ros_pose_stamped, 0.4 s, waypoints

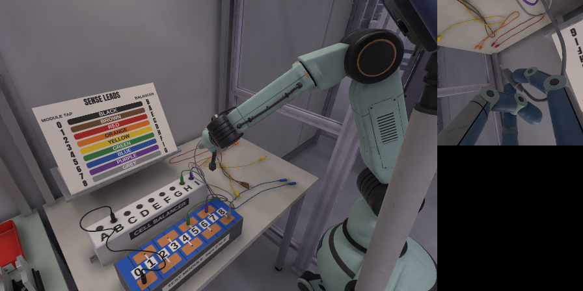R 490 180 285, 66 -41 -63, 75 38 54, 21, tips 0 29 102, 12 6 145, -11 6 145. Base. Camera -48 664 742, 60 -59 -54, -68 -73 3
pose: {position: {x: 0.4905, y: 0.1795, z: 0.2851}, orientation: {x: 0.556, y: 0.712, z: 0.047, w: 0.425}}
gripper: {position: 0.0210}
thumb: {thumb_x: 0.0000, thumb_y: 0.0288, thumb_z: 0.1022}
index: {index_x: 0.0124, index_y: 0.0059, index_z: 0.1453}
middle: {middle_x: -0.0112, middle_y: 0.0063, middle_z: 0.1449}
base: {forward: 0.0000, left: 0.0000, turn_left: 0.000}

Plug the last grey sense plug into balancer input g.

pose: {position: {x: 0.5199, y: 0.2726, z: 0.2540}, orientation: {x: 0.724, y: 0.568, z: 0.150, w: 0.363}}
gripper: {position: 0.0054}
thumb: {thumb_x: 0.0000, thumb_y: 0.0287, thumb_z: 0.1023}
index: {index_x: 0.0031, index_y: 0.0054, index_z: 0.1416}
middle: {middle_x: -0.0016, middle_y: 0.0051, middle_z: 0.1407}
